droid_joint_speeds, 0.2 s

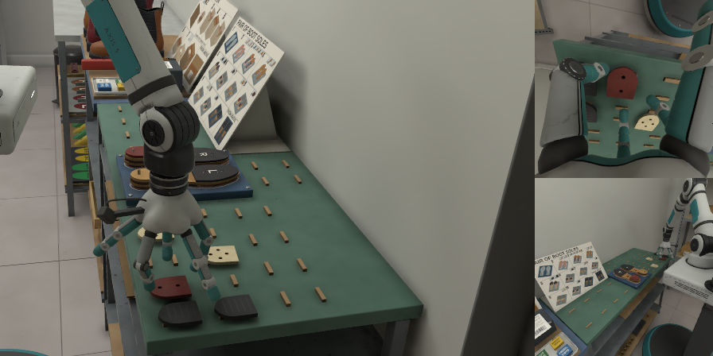R joints 42 35 110 0 35 -94, 434 -334 46, 0 0 -100, 61 79 0, 79, tips 0 -47 147, 113 -36 129, 28 38 147, -28 38 147, -113 -37 129. Torso joints 719. Base. Camera 393 -1233 641, 19 89 -42, 98 -18 8

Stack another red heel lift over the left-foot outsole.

[0.00, 0.13, -0.03, 0.00, -0.10, 0.00, 0.50, 0.000, 0.000, 0.000, 0.000, 0.000, 0.000, 0.000, 0.000, 0.000, 0.000, 0.000, 0.000, 0.000, 0.000, 0.000, 0.000, 0.000, 0.000, 0.00]
